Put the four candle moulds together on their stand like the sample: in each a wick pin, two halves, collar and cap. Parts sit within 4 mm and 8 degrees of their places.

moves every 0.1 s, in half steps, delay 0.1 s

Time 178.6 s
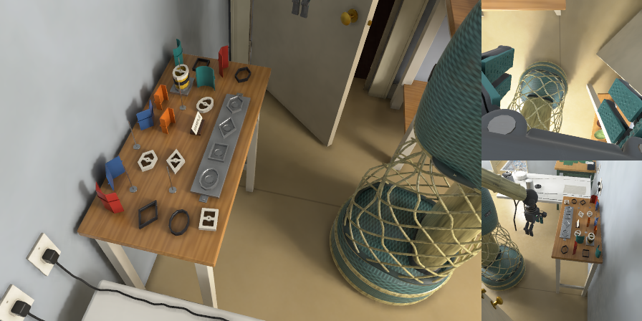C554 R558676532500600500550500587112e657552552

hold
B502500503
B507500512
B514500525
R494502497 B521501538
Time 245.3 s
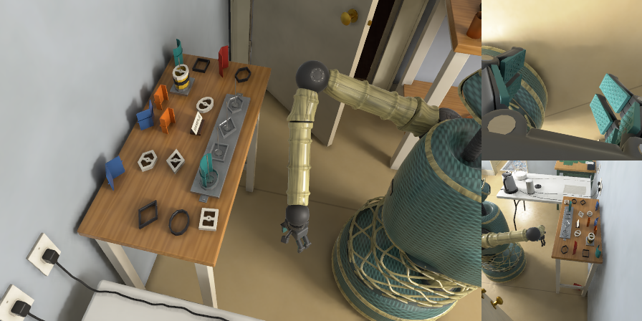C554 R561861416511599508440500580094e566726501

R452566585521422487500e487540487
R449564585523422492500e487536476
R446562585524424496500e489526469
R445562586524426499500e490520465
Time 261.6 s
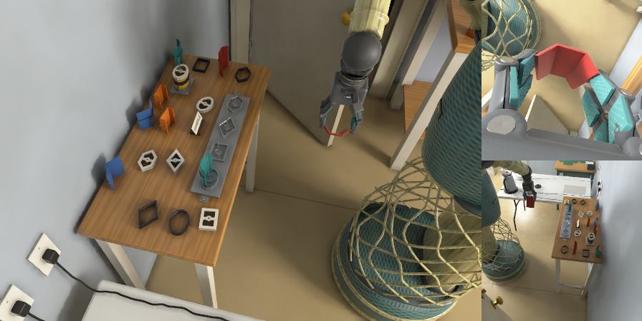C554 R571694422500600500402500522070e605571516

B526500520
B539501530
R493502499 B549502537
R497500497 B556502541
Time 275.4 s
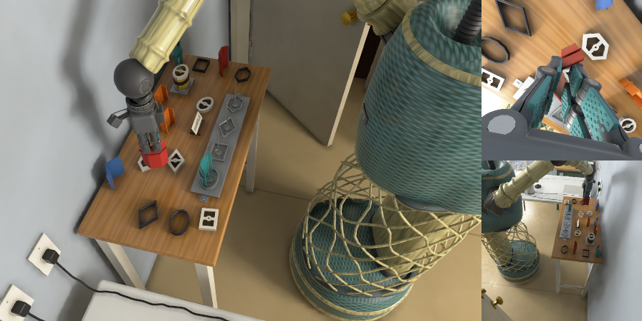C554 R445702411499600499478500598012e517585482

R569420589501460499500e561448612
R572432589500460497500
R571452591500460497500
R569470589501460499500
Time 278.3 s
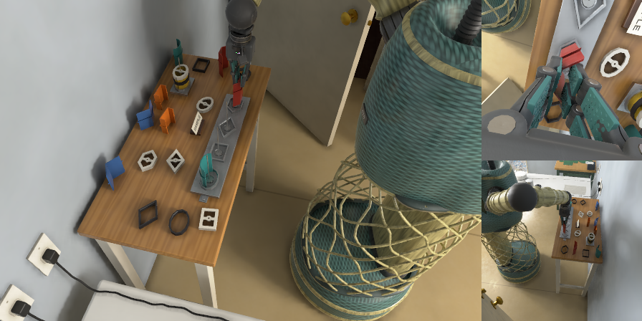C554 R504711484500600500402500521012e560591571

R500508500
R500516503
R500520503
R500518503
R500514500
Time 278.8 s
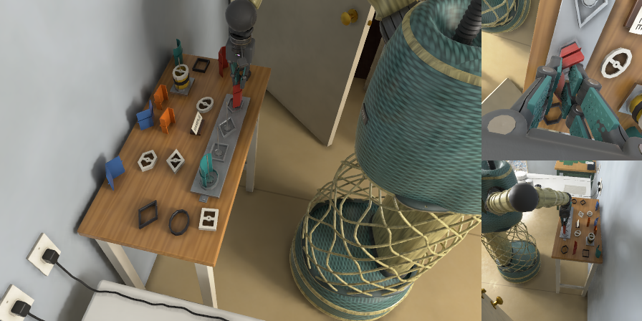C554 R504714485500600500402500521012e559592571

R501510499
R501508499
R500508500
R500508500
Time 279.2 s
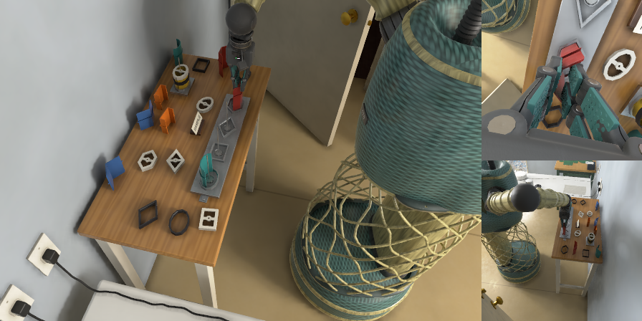C554 R504716485500600500402500521012e557593570

R500506500
R500504497
hold
hold
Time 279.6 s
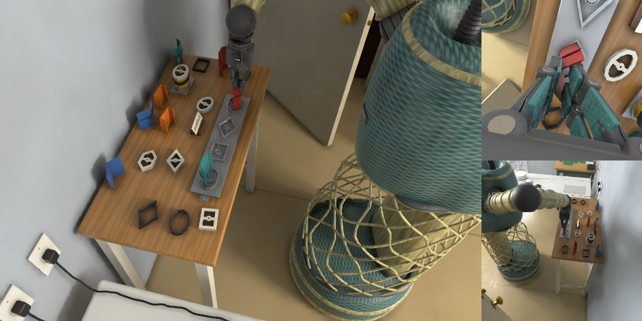C554 R504718485500600500402500521012e556593570

R500498500
R500498500500500500510
R500500500500500500508
hold
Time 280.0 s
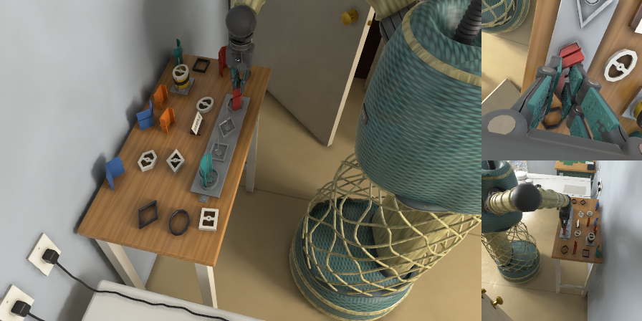C554 R504718485500600500402500521013e556593570

hold
hold
hold
R501486499e507502507
R501472499
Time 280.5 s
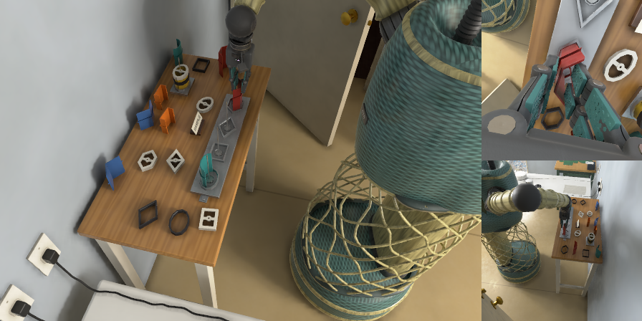C554 R504718485500600500402500521020e556593570

R500452500
R500440500
R500450500e527490510
R499468504
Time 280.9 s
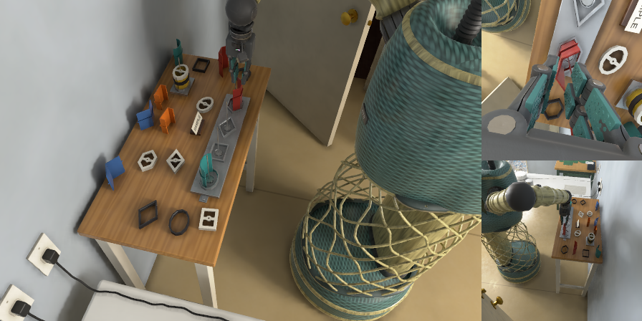C554 R504707485500600500402500521020e562590571

R490488521
R483498540500502500500
R474504565e528528540
R467506586500504500526e537540548
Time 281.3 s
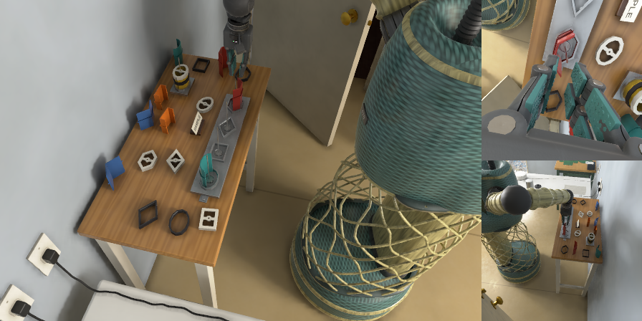C554 R501705491500600500402500522020e566591575

R460510602e541542550
R456512609501504501500e540546548
R455512610503504500500e535544544
R457514607503504500500e530540535
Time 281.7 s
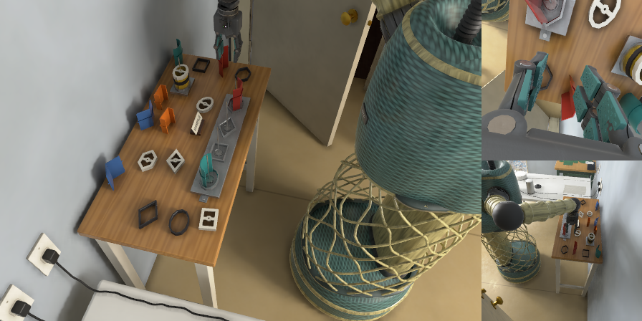C554 R493707513500600499403500524046e575601586

R462512595e524532527
R470510578501502501500e518524518
R479508552e510516510
R487504530503502500500e503510506
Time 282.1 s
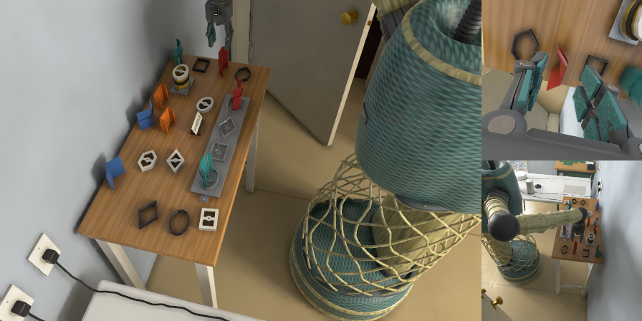C554 R486710533500600499403500526046e580609593

R494500511e500502503
R497498503e500498500
Re500498500
hold
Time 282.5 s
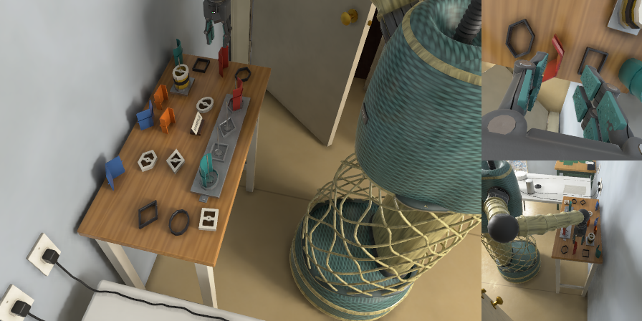C554 R484710535500600500404500527046e581610593

R503502497
R511514494
R517526492500498500500
R511532494
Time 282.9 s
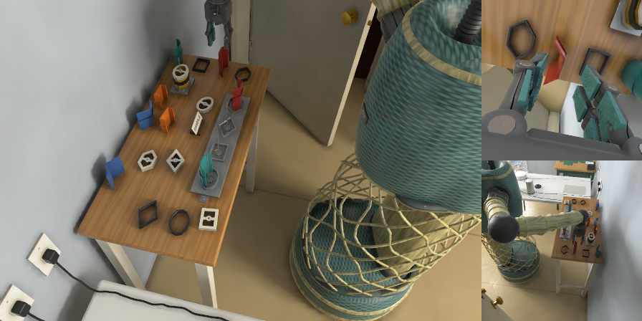C554 R486712535500600500404500527046e581610594

R506532497
R501528499
R501522499500500500482
R500516497
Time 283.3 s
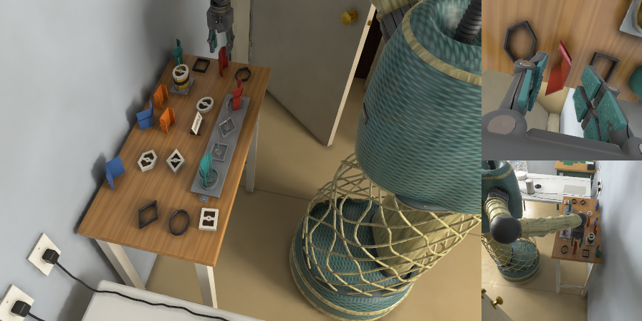C554 R487719534501600500403500526046e579612594

R499512499
R500506500
hold
R501498499499500501480
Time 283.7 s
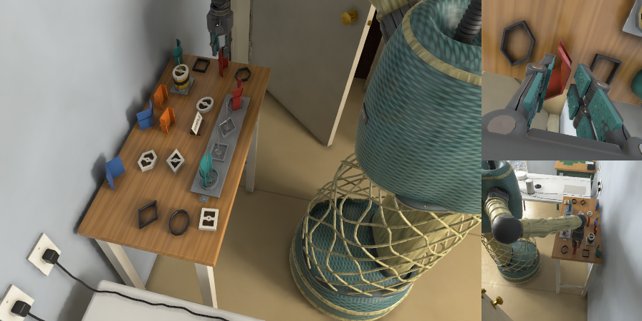C554 R487721534501600500403500526028e578612593

hold
hold
hold
hold
R501498499500500500495
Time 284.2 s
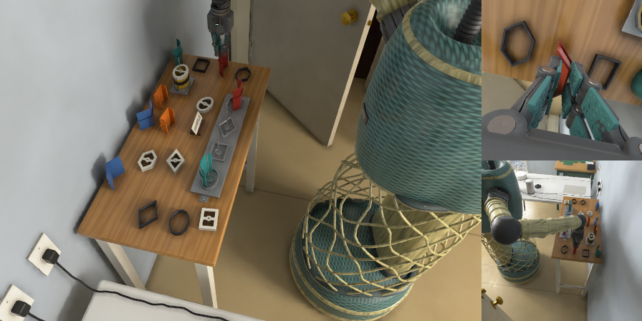C554 R487721534500600499403500526012e578613594

hold
hold
R499500499
R499498499
R500488497
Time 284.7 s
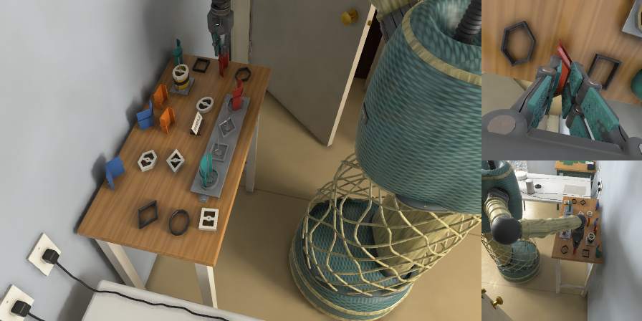C554 R487721534500600499403500526012e578613594

R503476492e504498499
R506454475e504484493
R509438452501498499500e499468484
R513436422e483454472
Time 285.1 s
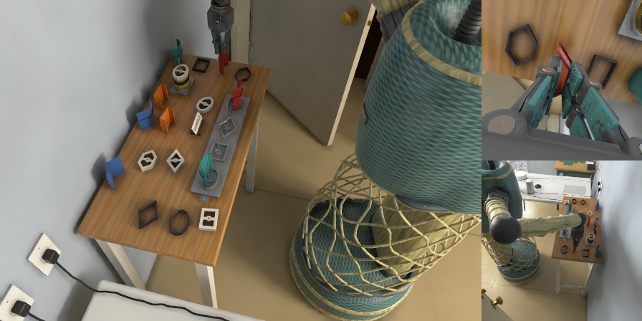C554 R487716532500600499403500526012e580611593

R518450397e468450459
R520470381499496499500e452448449
R521488374e441452441
R520496381497496497500e439458439
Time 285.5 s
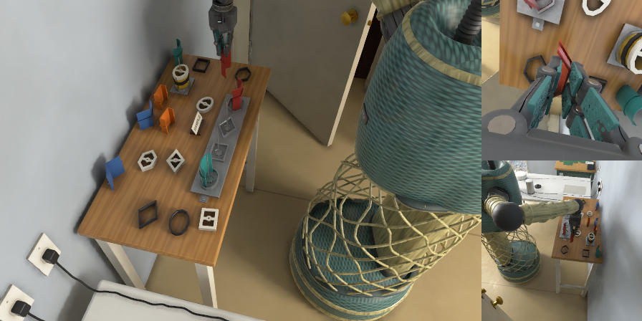C554 R491705512500600500403500524012e573600585

R517500395e445466445
R514500421497498500500e459478459
R509502449497498500500
R506510475
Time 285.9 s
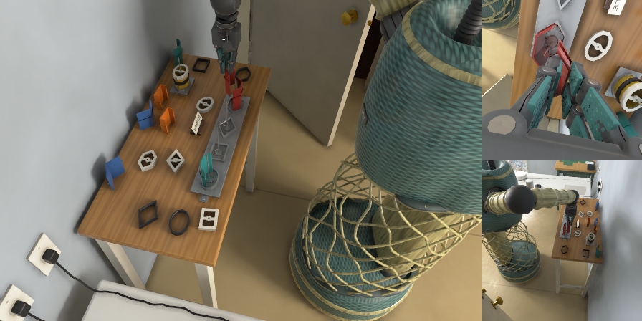C554 R494705490501600500402501522012e561592573

R501518490
R500526497
R500528500
R500518500
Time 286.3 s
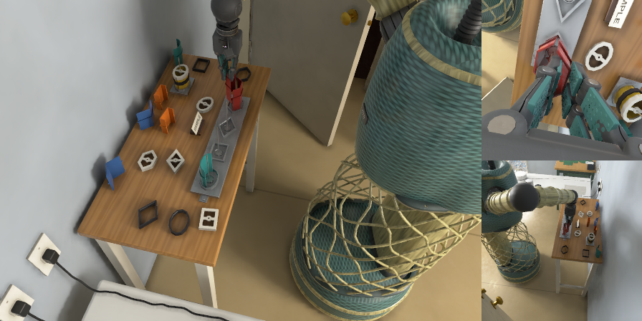C554 R495708487502600499402502521012e558592570

R500506500
hold
hold
R504508499500502500500
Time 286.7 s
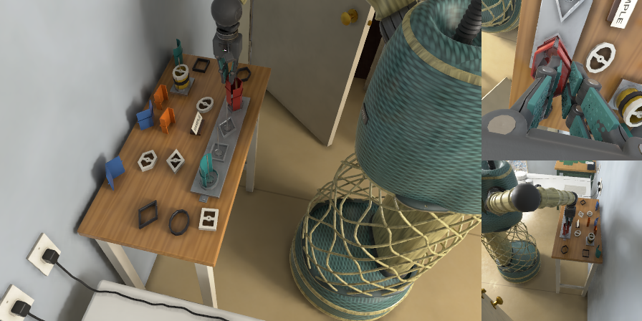C554 R495711487502600499402502521012e557593570

R508516500
R507520499
R504518499
R501514499500502500500
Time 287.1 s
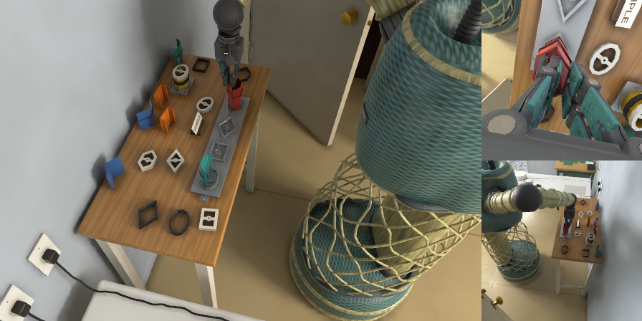C554 R496714487502600499402502522012e556593570

R500510500e496508504
R500508500e496508504
R500508500e496506501
R500508497
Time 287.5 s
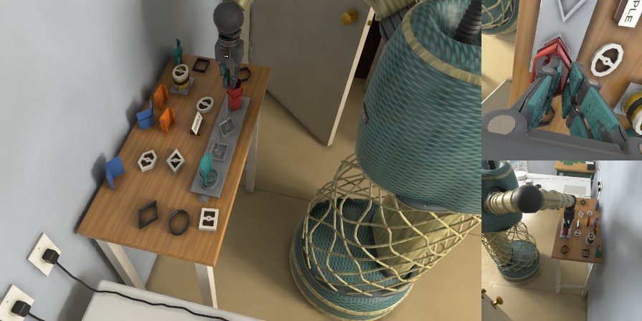C554 R496717487502600499403502523012e555594570

R500506497
hold
hold
R500500500
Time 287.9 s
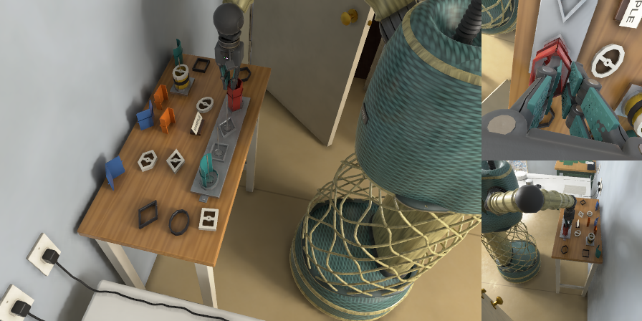C554 R496718487502600499403502523012e554595569

hold
R501500499500500500510
R501500499500500500505
hold
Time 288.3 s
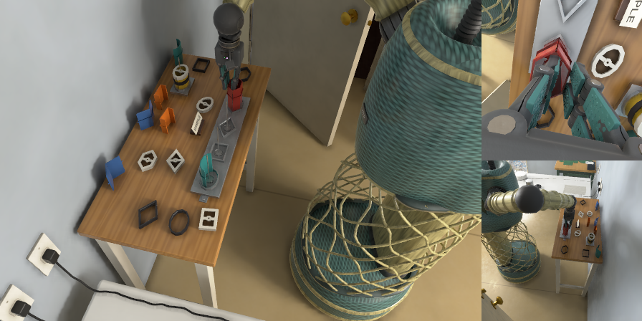C554 R496718487502600499403502523022e554595570

hold
hold
hold
hold
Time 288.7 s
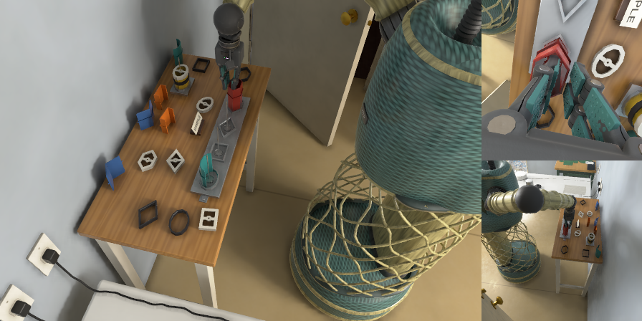C554 R496718487502600499403502523017e554595570

hold
hold
R500486500
R500468500
R501448499
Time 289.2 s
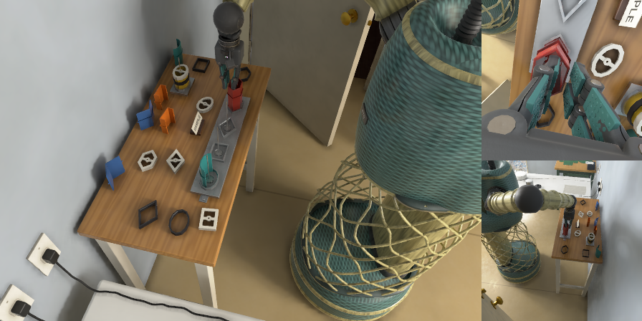C554 R496716487502600499403502523017e554595570

R501438499e531484509
R496452501e524492510
R490474510500498500500
R477492525
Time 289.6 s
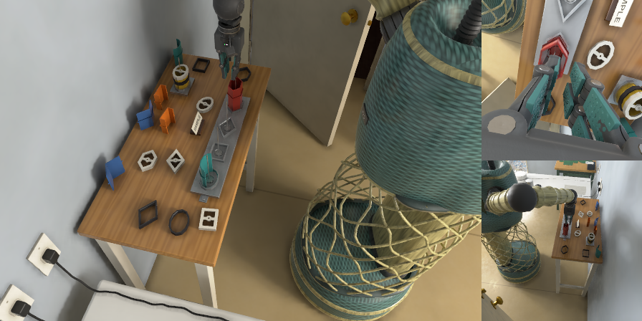C554 R496705487501600499403502523017e560592571

R462498544501498501500
R443504565501496501500
R428508581500494500529e501536527
R419512592500494500500e497542528
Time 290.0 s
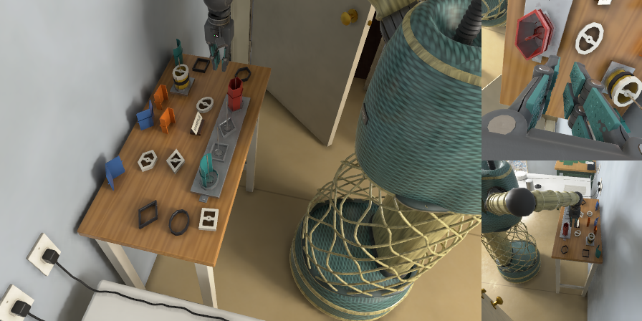C554 R486705499501600499402501520017e562594575

R415514599501492501500e493538521
R414514598503492503500e489534514
R415516596503494503500e483534508
R414516598503494503500e479532504
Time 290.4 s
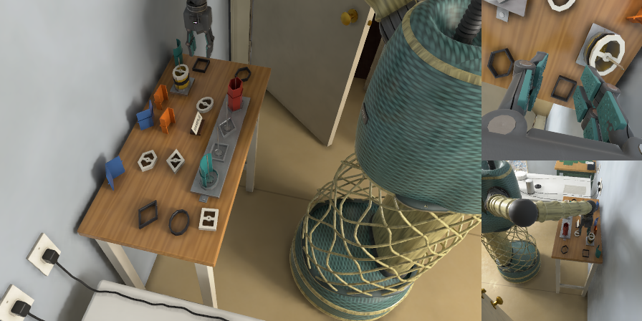C554 R468708520501600499401501515046e561603580

R415516596501494501500e476530501
R425516583501494501500e473528499
R439512566503494503500e477524497
R458506545
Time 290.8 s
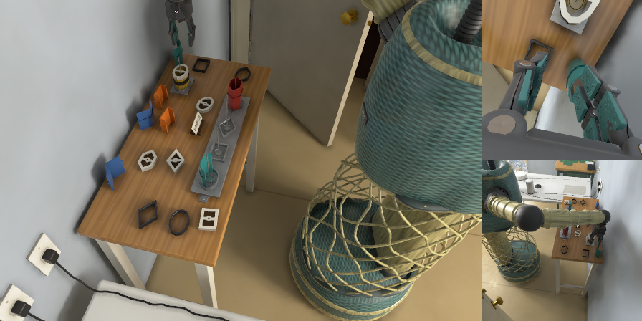C554 R451712539501600499401501511046e556610580

R476502527
R489502511
hold
hold
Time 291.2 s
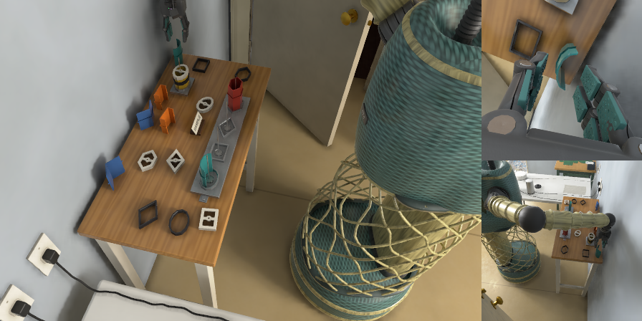C554 R447713545500600500400500510046e553612580

hold
hold
hold
R500498497
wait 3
R501518501500496500500
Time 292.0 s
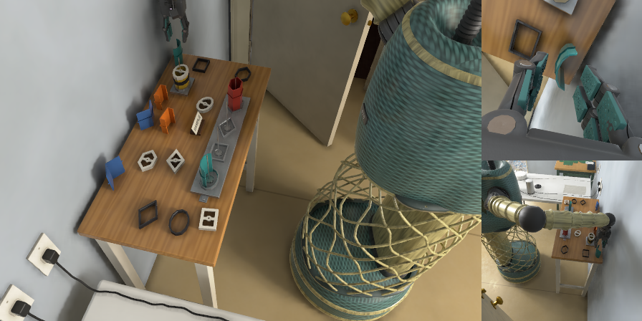C554 R447713544500600500400500510046e553612580

R503536506500492500500
R503542506500494500500
R503536503500496500480
R503528500
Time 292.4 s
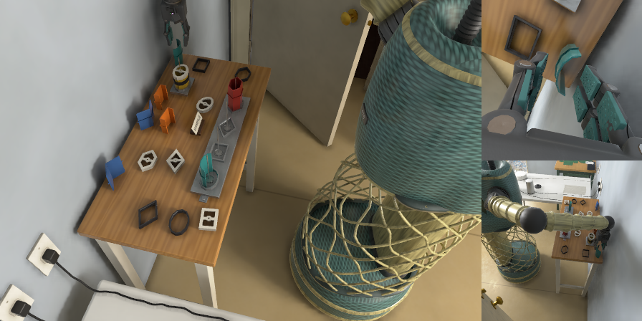C554 R447719545500600500400500506046e552614580

R501518499
hold
R500502500
R499500499500500500481
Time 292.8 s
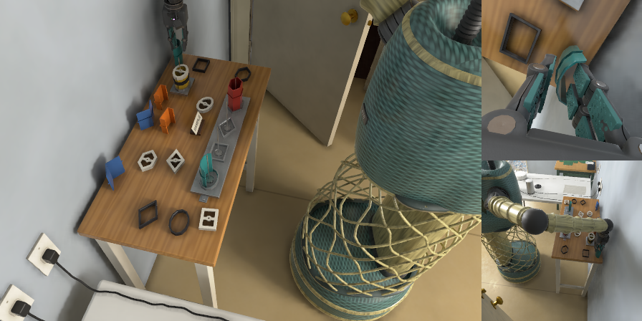C554 R447724546500600500400500505026e551616580

hold
hold
R501498499
hold
R501498499500500500496
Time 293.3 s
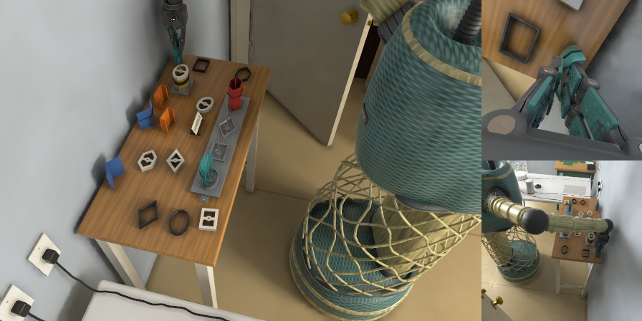C554 R447724546500600500400500505010e551616580

hold
hold
R501486499
R501468499e511494506
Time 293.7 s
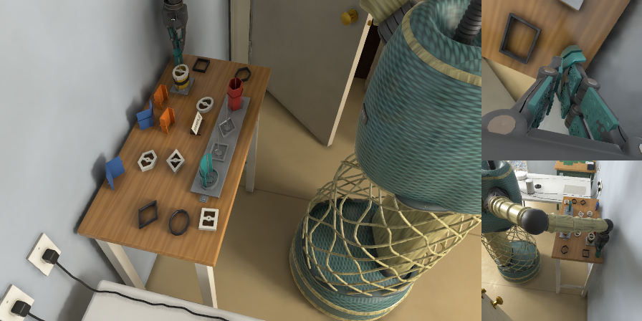C554 R447724546500600500400500505010e551616580

R501440499e517486506
R500416497e523474503
R503398489e523462497
R507390476e523456492
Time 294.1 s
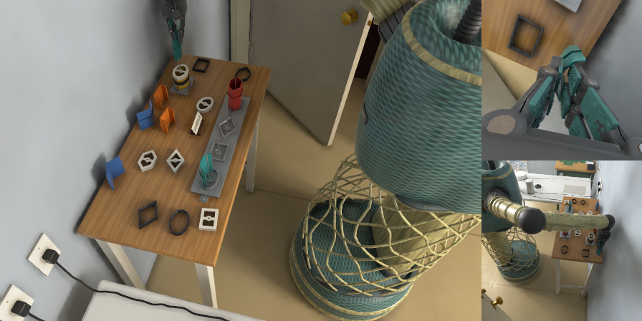C554 R447712546500600500400500505010e554613581

R514396452500502500500e518454487
R520410429e513454482
R527438405501504499500e501456473
R533464388e493460467
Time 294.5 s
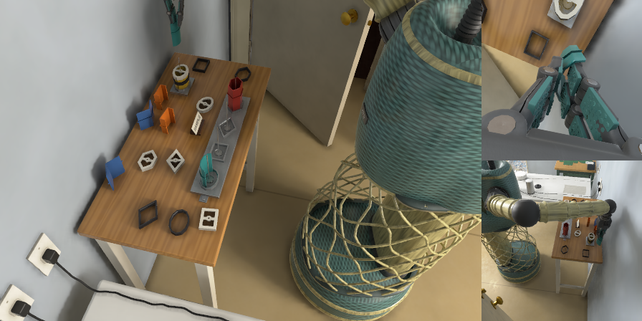C554 R450691536499600500400499506010e559603578

R535484380499504499500e484464465
R535494377499504499500e480466460
R535500377499504499500e476468456
R535502377500504500500e473468453
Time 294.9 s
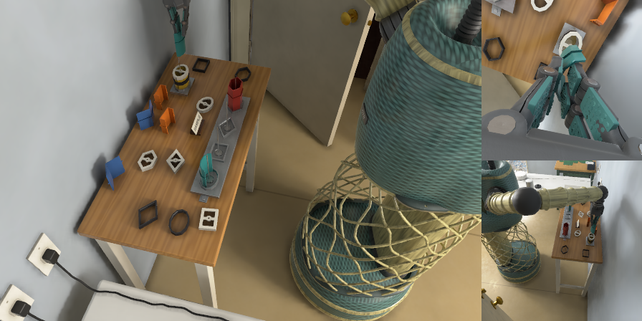C554 R457686512500600501400500509010e556594571

R535500377499504501500
R537500376497504500500
R535500377499504499500e469468438
R535500377499504499500e466472435
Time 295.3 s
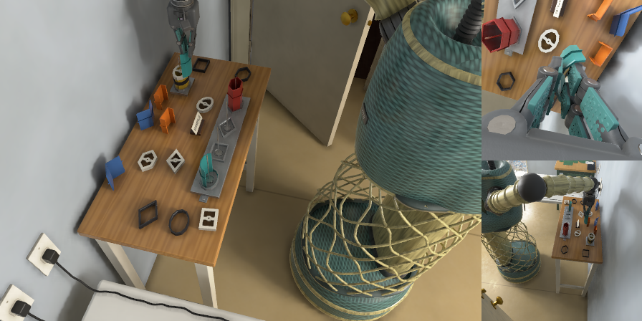C554 R464686486500600501401499512010e550586559

R535502377497504500500e468472431
R535500377497504500500e468470425
R535500377e468472419
R535500377500504500500e469474415
